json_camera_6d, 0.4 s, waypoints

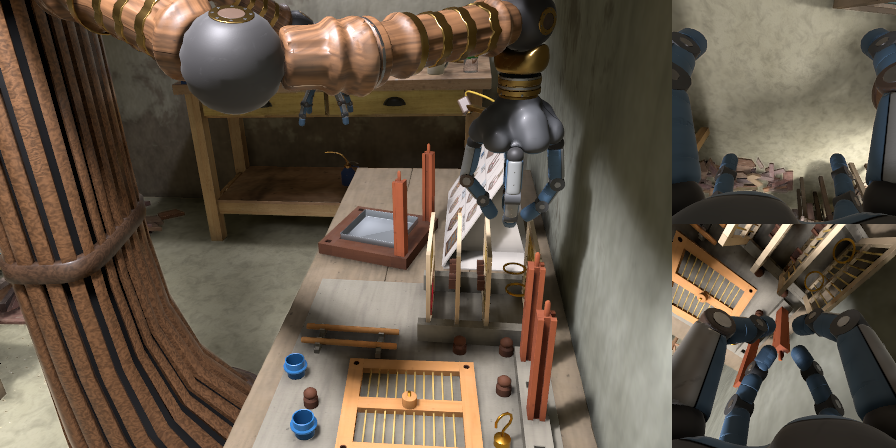R 271 -23 907, 6 90 44, 97 6 -25, 33, tips 0 -27 179, 27 0 179, 0 26 179, -26 1 179. L -34 -398 2112, 7 90 44, 62 31 -72, 195, tips 0 110 179, 110 0 179, 0 -110 179, -110 0 179. Camera 673, -7 -90 -44
{"right": {"position": [0.271, -0.023, 0.907], "rotation": [0.247, -0.438, 0.864, 0.967, 0.057, -0.248], "gripper": 0.033, "thumb": [0.000, -0.027, 0.179], "index": [0.027, 0.000, 0.179], "middle": [0.000, 0.026, 0.179], "ring": [-0.026, 0.001, 0.179]}, "left": {"position": [-0.034, -0.398, 2.112], "rotation": [0.786, -0.318, 0.530, 0.615, 0.311, -0.725], "gripper": 0.195, "thumb": [0.000, 0.110, 0.179], "index": [0.110, 0.000, 0.179], "middle": [0.000, -0.110, 0.179], "ring": [-0.110, 0.000, 0.179]}}

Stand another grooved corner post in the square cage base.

{"right": {"position": [0.298, 0.009, 0.856], "rotation": [0.198, -0.442, 0.875, 0.978, 0.027, -0.208], "gripper": 0.034, "thumb": [0.000, -0.026, 0.179], "index": [0.026, 0.000, 0.179], "middle": [0.000, 0.026, 0.179], "ring": [-0.026, 0.001, 0.179]}, "left": {"position": [-0.034, -0.398, 2.112], "rotation": [0.786, -0.318, 0.530, 0.615, 0.311, -0.725], "gripper": 0.195, "thumb": [0.000, 0.110, 0.179], "index": [0.110, 0.000, 0.179], "middle": [0.000, -0.110, 0.179], "ring": [-0.110, 0.000, 0.179]}}
